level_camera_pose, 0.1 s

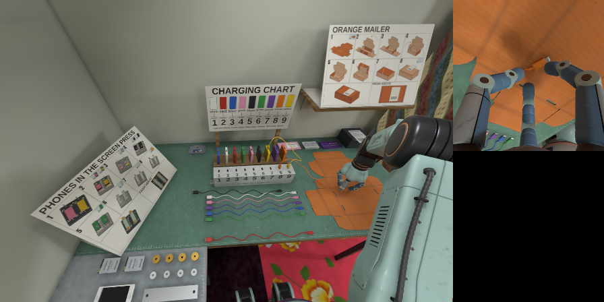R 553 659 421, 5 100 -2, 20 -2 -98, 27, tips 0 -16 147, 29 17 147, -14 8 146. Base. Camera 695, 0 71 71, 100 0 0
R638665355505600498520498402027t500500500i500500500m500500500 B500500500

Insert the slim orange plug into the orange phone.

R638668356505600499519498402027
